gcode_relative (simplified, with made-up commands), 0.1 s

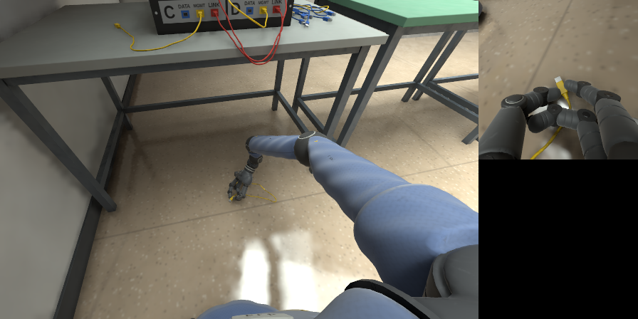R 774 -148 15, -39 57 -73, 92 28 -27, 0, tips 0 -7 169, 15 19 177, -15 -25 119. Base. Head -14 46. Camera 133 -22 1021, 67 -16 -73, -24 -97 0

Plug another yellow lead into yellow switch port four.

G91 G1 X-0.1 Y-0.1 Z11.3 A0.0 B-0.2 C0.3 S0.0
